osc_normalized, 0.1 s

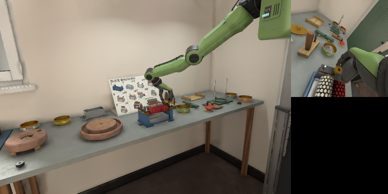R 419 -479 125, -2 -1 -100, -99 -17 2, 23, tips 14 28 124, 24 66 125, 6 65 125, -10 43 56. Base. Camera 627 599 438, -6 -97 -25, -100 8 -5

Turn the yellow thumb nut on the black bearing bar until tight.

[0.000, 0.000, 0.000, 0.011, -0.007, 0.054, 0.47, -0.001, -0.009, 0.001, 0.001, 0.008, 0.000, 0.004, 0.008, 0.000, 0.000, 0.000, 0.000, 0.000, 0.000, 0.000]
